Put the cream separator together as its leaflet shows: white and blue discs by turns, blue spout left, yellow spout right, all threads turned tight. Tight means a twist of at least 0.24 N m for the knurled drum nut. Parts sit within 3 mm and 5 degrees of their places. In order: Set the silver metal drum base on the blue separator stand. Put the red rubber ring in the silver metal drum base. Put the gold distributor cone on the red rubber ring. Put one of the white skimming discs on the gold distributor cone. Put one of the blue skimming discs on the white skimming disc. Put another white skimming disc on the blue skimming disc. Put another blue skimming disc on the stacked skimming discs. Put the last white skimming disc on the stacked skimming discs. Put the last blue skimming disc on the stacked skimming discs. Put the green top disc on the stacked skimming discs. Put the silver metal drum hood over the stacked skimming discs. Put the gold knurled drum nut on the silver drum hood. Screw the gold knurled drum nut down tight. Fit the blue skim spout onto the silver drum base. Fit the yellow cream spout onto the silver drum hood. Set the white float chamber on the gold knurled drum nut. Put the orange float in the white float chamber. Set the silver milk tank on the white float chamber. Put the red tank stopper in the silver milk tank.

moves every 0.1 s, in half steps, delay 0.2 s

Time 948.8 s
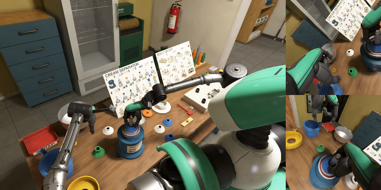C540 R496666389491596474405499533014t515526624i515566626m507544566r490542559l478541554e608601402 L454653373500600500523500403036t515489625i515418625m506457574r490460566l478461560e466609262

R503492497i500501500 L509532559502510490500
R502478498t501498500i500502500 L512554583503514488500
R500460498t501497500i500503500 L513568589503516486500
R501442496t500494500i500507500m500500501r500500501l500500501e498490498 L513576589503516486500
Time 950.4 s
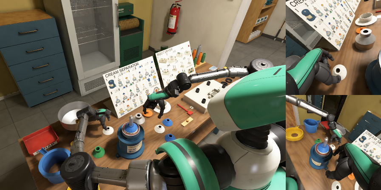C540 R525657398490596475406499533037t516511624i515583625m507543574r490541565l479540558e636597406 L460698416526596498492500400036t515489625i515418625m506457574r490460566l478461560e462636309

R576582519
R574586518
R572588518502500498500
R566590515
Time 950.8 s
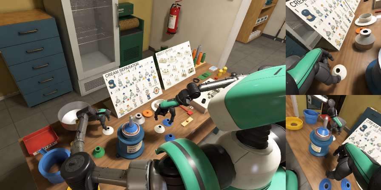C540 R540673402491596475406499533037t516511624i515583625m506543574r490540566l478539559e650604406 L460698416526596498492500400036t515489625i515418625m506457574r490460566l478461560e462636309

R557590513e524540495
R541584507e506536499
R528570504e496532501
R515544499
